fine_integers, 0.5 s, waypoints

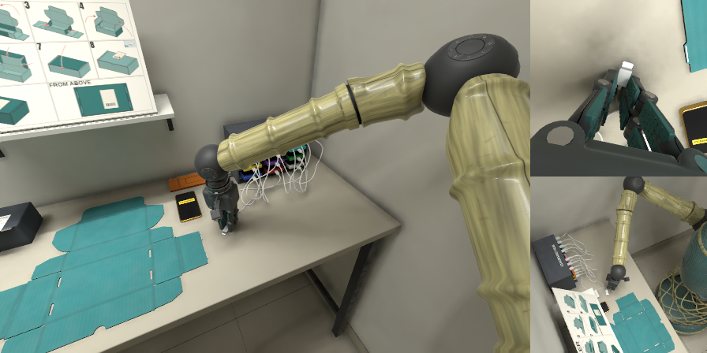R 645 131 23, 16 -5 -99, 28 96 0, 15. Base. Camera 139 3 532, 83 3 -56, 3 -100 0
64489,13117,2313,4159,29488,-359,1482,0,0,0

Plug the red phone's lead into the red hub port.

59069,756,5206,12718,27080,-1202,0,9,0,3
